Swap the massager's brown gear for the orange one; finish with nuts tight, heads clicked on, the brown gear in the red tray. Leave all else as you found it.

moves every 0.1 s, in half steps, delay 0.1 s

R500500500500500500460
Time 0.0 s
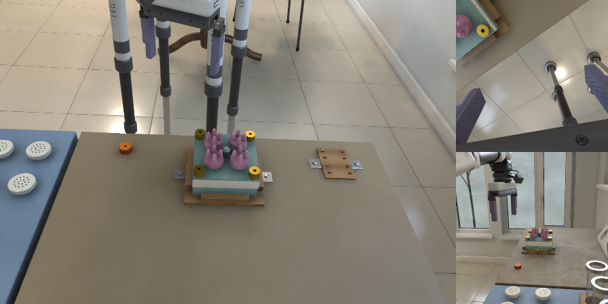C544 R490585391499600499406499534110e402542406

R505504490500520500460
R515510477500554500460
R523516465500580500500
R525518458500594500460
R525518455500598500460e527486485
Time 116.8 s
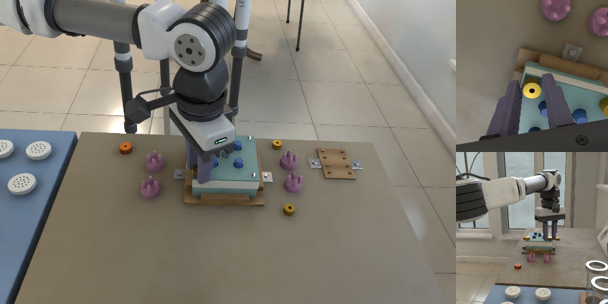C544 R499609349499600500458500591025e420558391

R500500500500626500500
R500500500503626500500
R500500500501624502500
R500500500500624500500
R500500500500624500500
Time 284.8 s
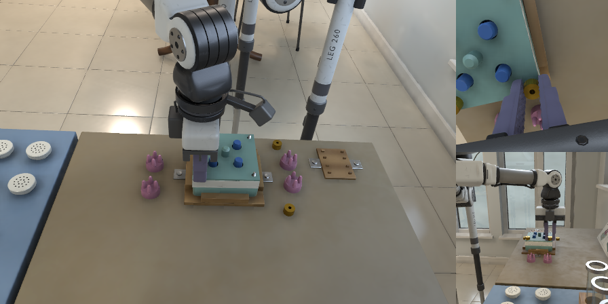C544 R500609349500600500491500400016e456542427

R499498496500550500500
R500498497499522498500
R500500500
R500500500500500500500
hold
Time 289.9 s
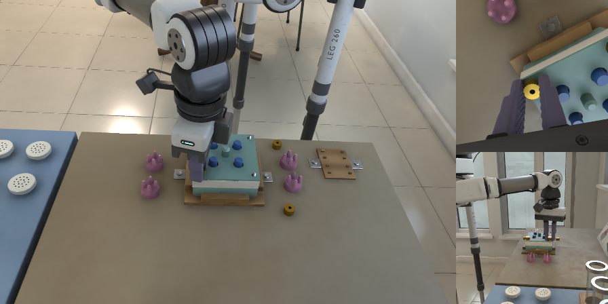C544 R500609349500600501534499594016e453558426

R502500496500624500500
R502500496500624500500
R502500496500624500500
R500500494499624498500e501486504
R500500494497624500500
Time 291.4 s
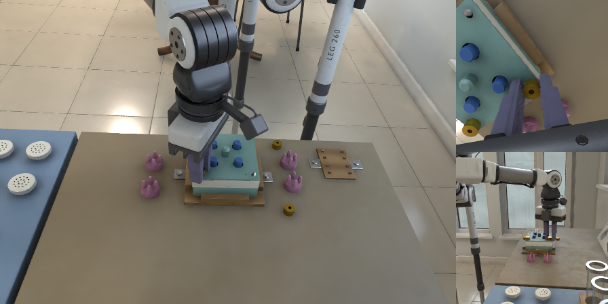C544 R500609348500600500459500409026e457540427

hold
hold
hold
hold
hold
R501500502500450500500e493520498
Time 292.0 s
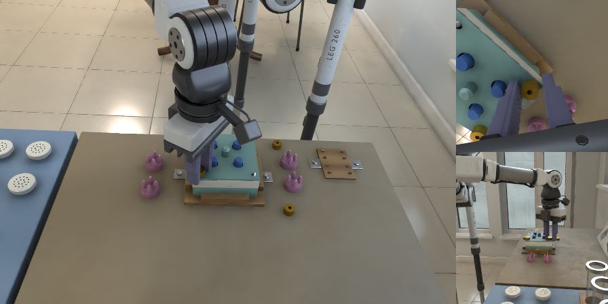C544 R500609348500600500450500413024e457539427

R501500502500400500500
R500500500498378501500
R499500498497378500500
R500500500499376498500
R500500500500376500500
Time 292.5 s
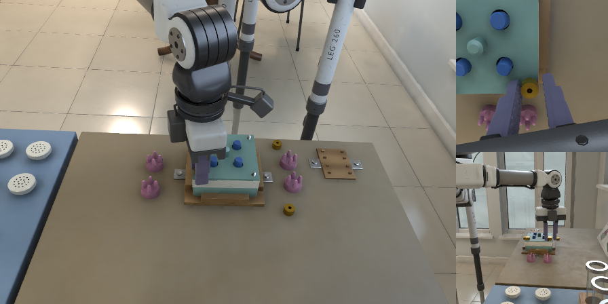C544 R500609348500600500536500407024e455546427

R500500500498376501500
R500500500498376501500
R500500500498376501500
R500502500499376498500
R500502500499376498500
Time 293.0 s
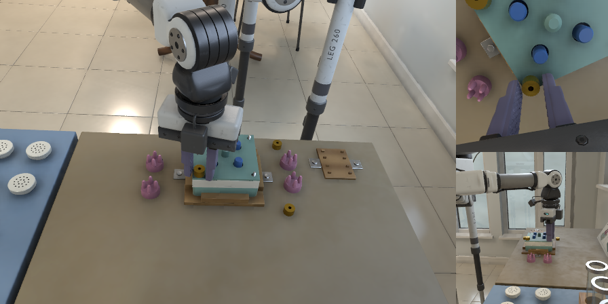C544 R500609348500600500600500490024e454552426

R500500500500376500500
R500500500498376501500e497524497
R500500500498376501500
R500500500499378498500
R500500500500376500500
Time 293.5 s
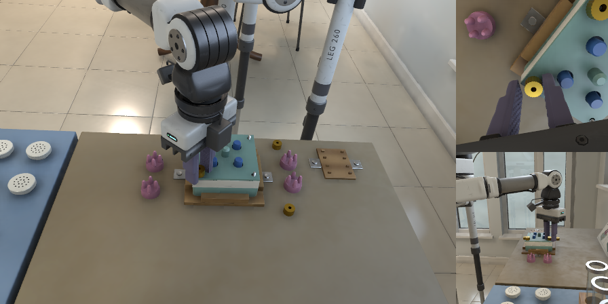C544 R500609348500600500553500585024e453558426

R500500500500376500500
R500500500498376501500
R500500500499376498500
R500500500499376498500
R500500500500376500500
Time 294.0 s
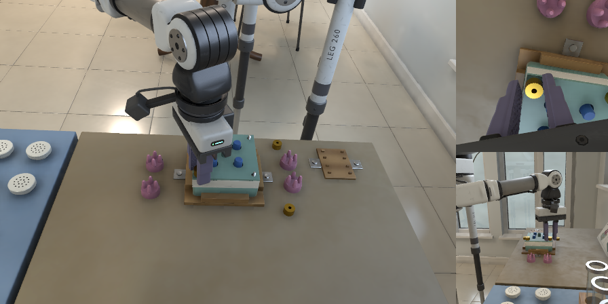C544 R500609348500600500448500585024e453561425

R500502500498376501500
R500500500498376501500
R498500501500384500487
R500500500500414500500
R500500500500450500500
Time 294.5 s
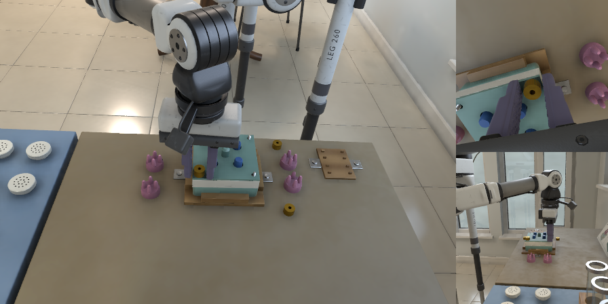C544 R500609348500600500400500496024e453564425

R500500500500478500500
hold
hold
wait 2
R500500500500550500500e500502500
R500500500500598500500
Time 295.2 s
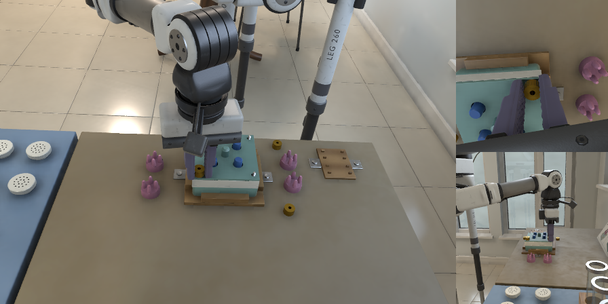C544 R500609348500600500402500481017e453564424

R500500500500622500500
R500500500500624500500
R500500500502624499500
R503500500502624499500e500494500
R503500500502624499500
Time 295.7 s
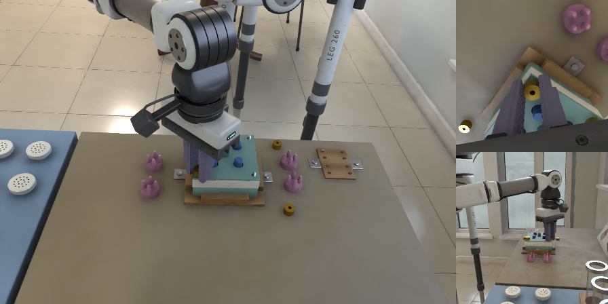C544 R500609348500600500431500572017e453562425

R504500499502624499500
R503500497502624499500
R503500497500624500500
R505500496500624500500
R505500496500624500500e503486497
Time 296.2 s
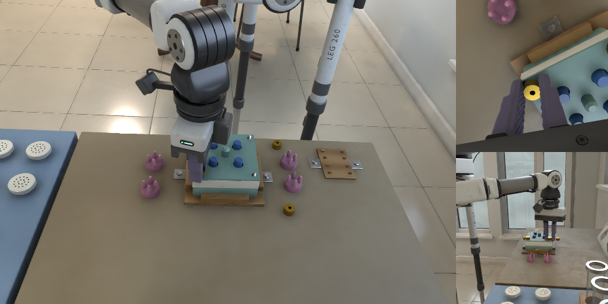C544 R499609349500600501534499594017e453559426

R503500495500624500500
R503500495499624498500
R502500493499624498500
R502500493498624501500
R500500494498624501500e501484504
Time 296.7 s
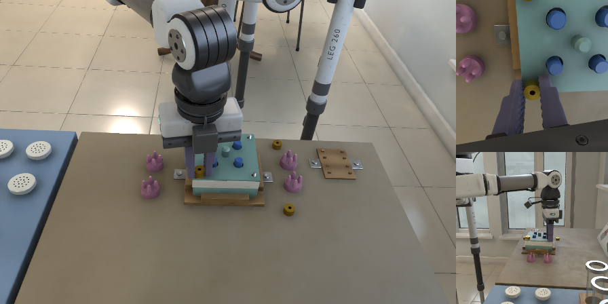C544 R500609349500600501599500512017e454554426

R500500494497624500500
R500500494499624498500
R500500494499624498500
R500500494500624500500
R498500494498624501500
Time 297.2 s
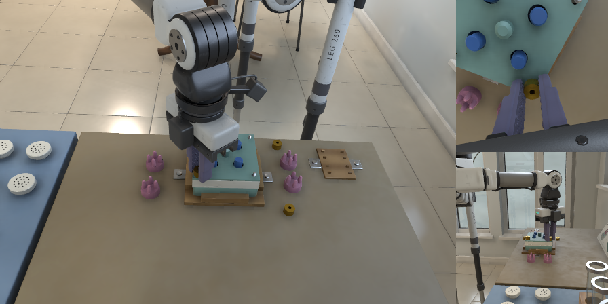C544 R500609349500600501555500416017e455548427

R499500496500624500500e507474502
R499500496500618500510
R499500496500586500507
R499500496498550501500
R499500496498522501500
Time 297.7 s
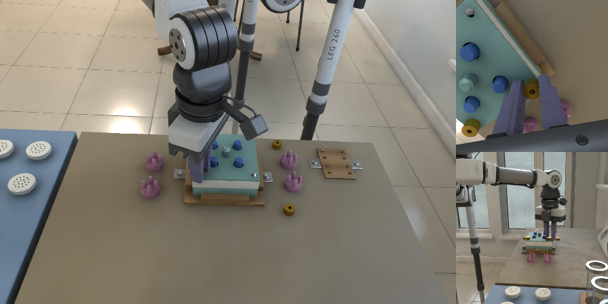C544 R500609349500600500459500409017e456541427

hold
hold
hold
hold
hold
R500500500500450500500
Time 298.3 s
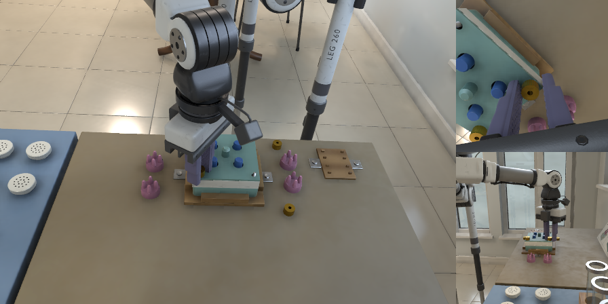C544 R500609348500600499450499413024e457540427

R500500500500402500500
R500500500500378500500
R500500500500376500500e490536498
R498500501498376501500
R500500500499376498500
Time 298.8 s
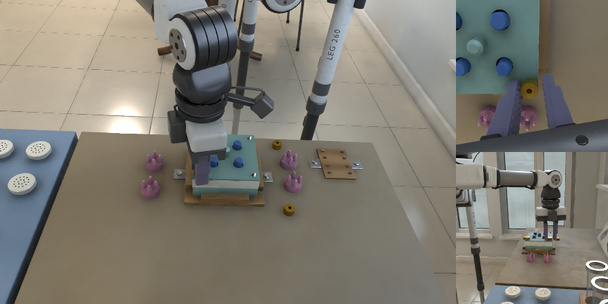C544 R500609348500600500536500407024e455546427

R500500500500376500500
R500500500498376501500
R500500500497376500500
R500500500499376498500
R500500500500376500500
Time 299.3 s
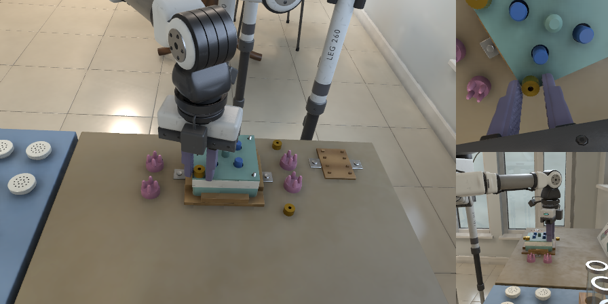C544 R500609348500600500598500479024e454553426

R500502500498376501500
R500502500498376501500
R500500500499376498500
R500500500500376500500
R498500501500376500500
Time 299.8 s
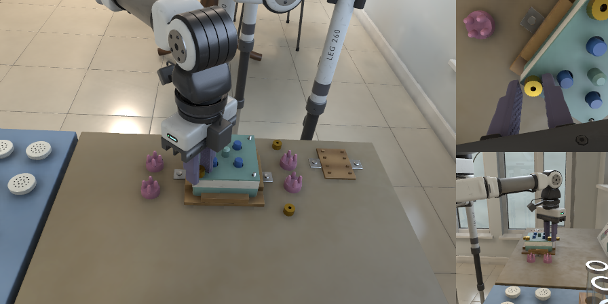C544 R500609348500600500553500585024e453557425

R500500500498376501500
R500500500499376498500
R500500500499376498500
R500500500500376500500
R500500500498376501500
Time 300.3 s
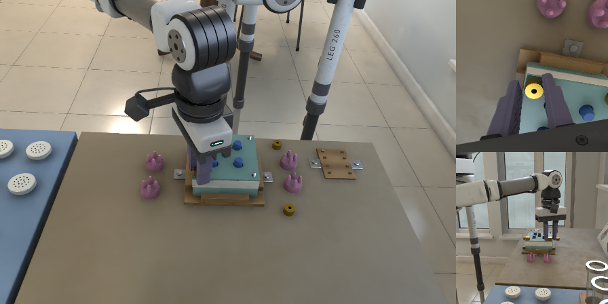C544 R500609348500600500448500585024e453561425

R500500500498376501500e499522498
R498502501500376500500
R500502500500382500487
R500500500500414500500
R500500500500450500500
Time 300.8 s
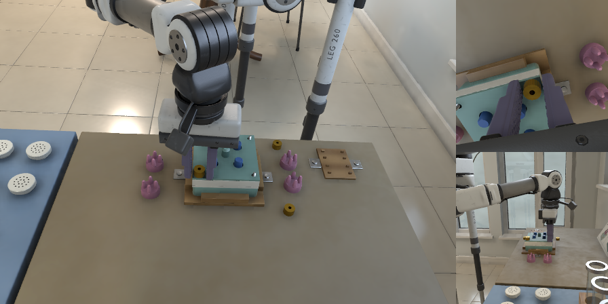C544 R500609348500600500400500495024e453565424

R500500500500478500500
hold
hold
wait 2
R500500500500546500500
R500500500500592500500
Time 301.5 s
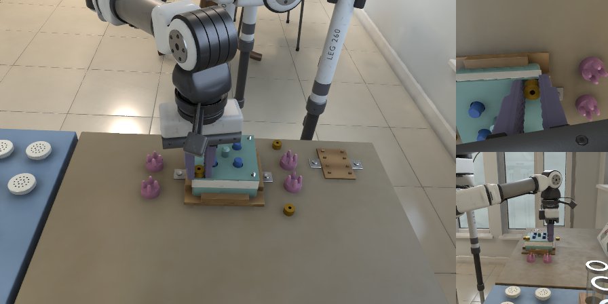C544 R500609348500600500402500480017e453565424

R500500500500612500500
R500500500500612500500
R503500500502614499500
R503500500502616499500
R502500499502614499500e502492499
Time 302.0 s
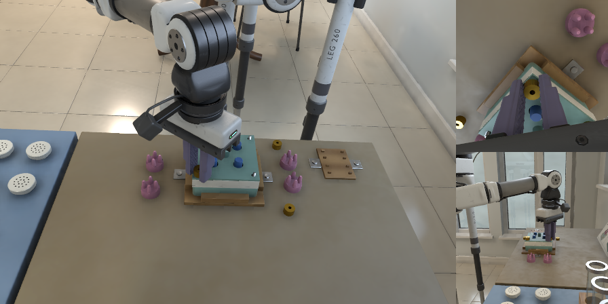C544 R500609348500600500425500566017e453563425

R502500499500614500500
R503500497500614500500
R503500497500614500500
R505500496502614499500e502490499
R505500496500614500500
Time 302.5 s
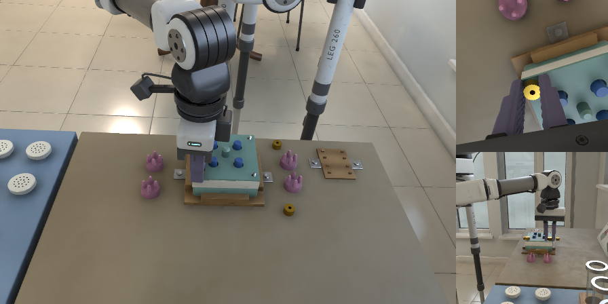C544 R499609349499600500517500599017e453559426

R503500495500614500500
R503500495499616498500
R503500495499616498500e501488502
R503500495497614500500
R502500496498614501500
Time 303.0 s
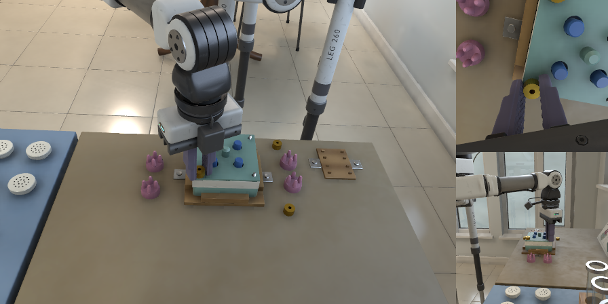C544 R500609349500600501593500536017e454555426

R502500496500614500500
R502500496500616500500e501488502
R502500496500610500500
R502500496499584498500
R502500496499556498500
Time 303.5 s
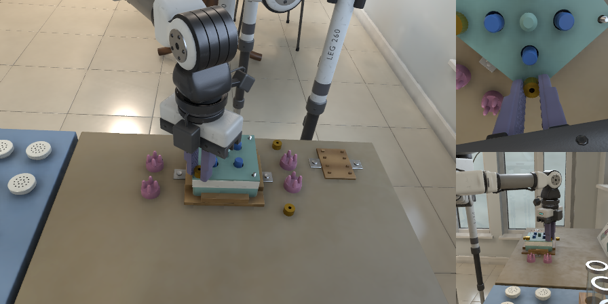C544 R500609349500600500580501440016e454551426

R502500496499542498500
R500500500500484500500
hold
hold
hold
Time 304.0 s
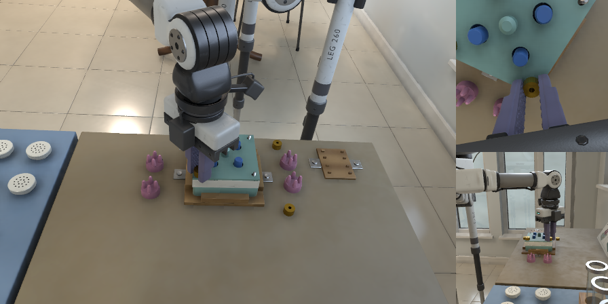C544 R500609349500600500570501429016e454550427

hold
R502500499500498500510
R502500499500498500509
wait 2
R500500500
hold
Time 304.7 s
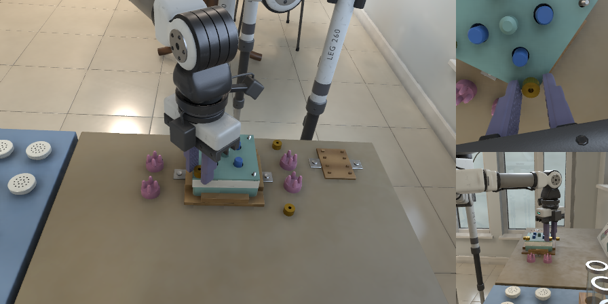C544 R500609348500600500571501430025e454550426

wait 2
R500488500
R503474500500496500503
R516464497500472500500
R535466494500442500500
R558478490500416500500
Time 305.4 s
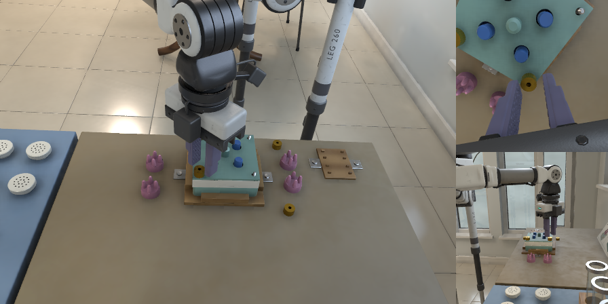C544 R502604348500600500580501440028e455548426

R575492489500400500500
R582500488499392498500
R582502488499390498500
R581500487499390498500
R581502487500390500500
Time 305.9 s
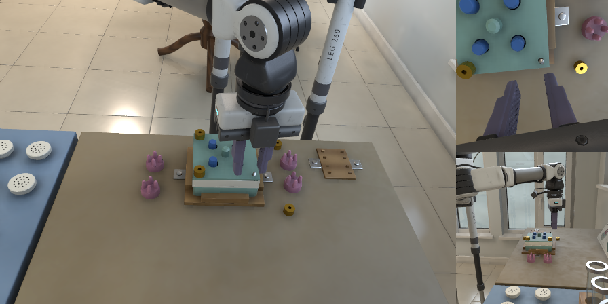C544 R521602345500600500596500527028e460551414

R572510489500390500500e531526447
R563520491499390498500e526530457
R544536494499390498500e518536469
R530550495499394498500e513542476
R516554497500410500500
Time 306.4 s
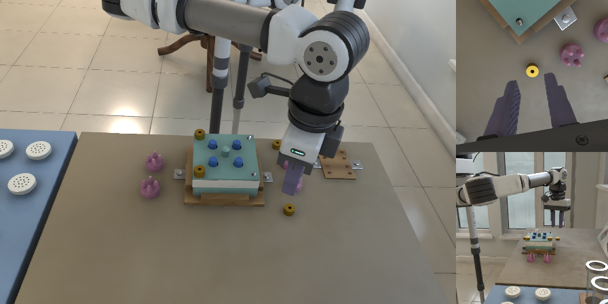C544 R537607343500600500531500595028e468557401

R506546498499432498500
R500528500499462498500
R498508501500486500500
hold
hold
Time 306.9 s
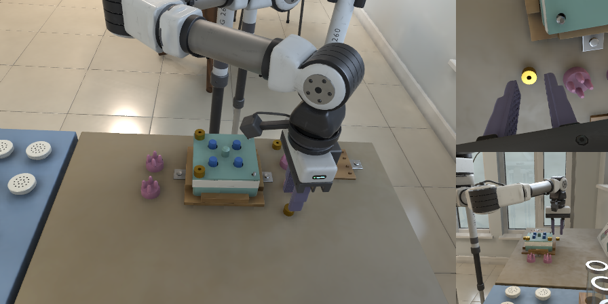C544 R538615343500600500489500599028e468564400

R500516497
R499532496
R499540496
R497532497
R499518498
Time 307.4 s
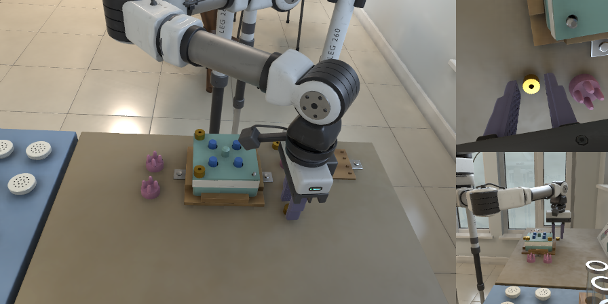C544 R538621342500600501490499599028e468566399

hold
hold
R500500500500500500483
hold
hold
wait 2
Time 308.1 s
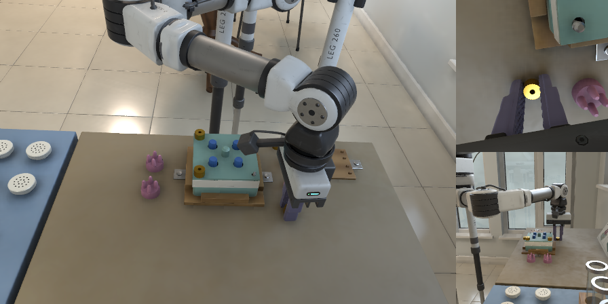C544 R538623342500600500490500599017e468567399

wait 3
R500490500
R500478500500492500500
R500456500499454498500
R500438500499414498500
R495430504500392500500
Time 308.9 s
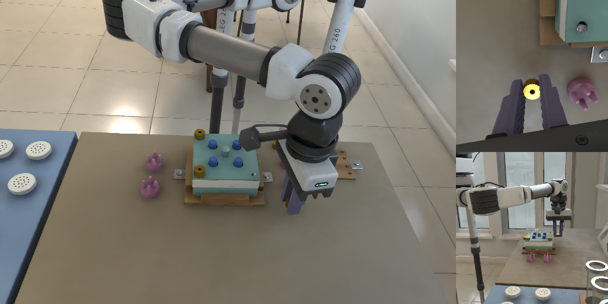C544 R538616342500600500469500595017e468565400

R490434506498386501500e498484504
R477446509500386500500e490488513
R465458517500386500500e479470531
R451468523500386500500e471470543
R444476527499388498500e467474551
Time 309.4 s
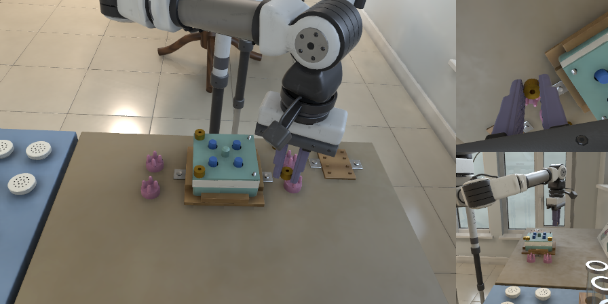C544 R532602344500600500403500524017e466559403

R447484524500402500500e469480550
R454488520500420500500e477486541
R475494514500452500500
hold
R500500500
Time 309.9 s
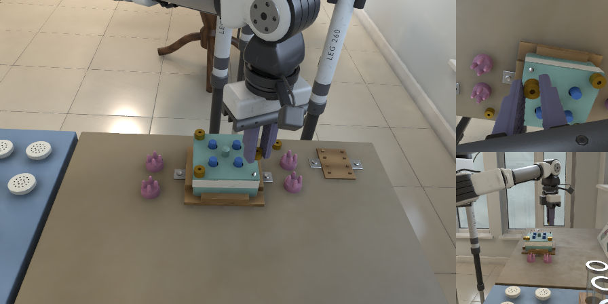C544 R522599350500600500409500458017e459555414

hold
R500502500
R502518499
R503534497
R503540497
R502536499
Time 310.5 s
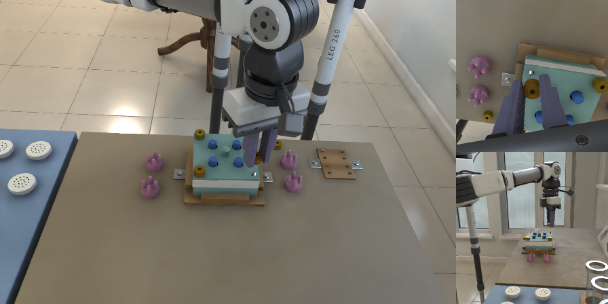C544 R522602349500600500409500458017e459556413

R501530502
R500522500
hold
hold
R500502500500550500500
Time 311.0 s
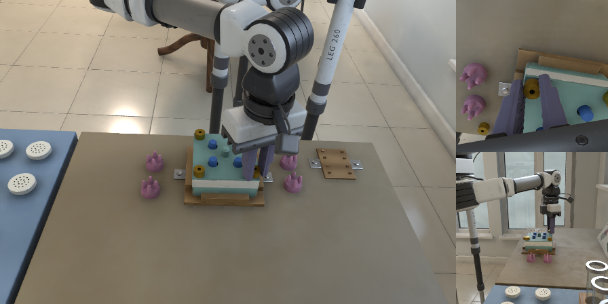C544 R522609349500600500409500458017e459560413

R500502500501598502500
R500502500501622502500
R500502500500624500500
R500502500500626500500
R502502499502624499500
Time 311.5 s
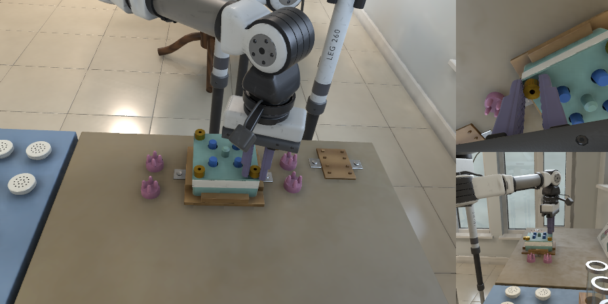C544 R522609349500600500406500534017e459555414

R502502499502624499500
R502502499502624499500e503480503
R502502499500624500500
R503502497500624500500
R503502497500624500500
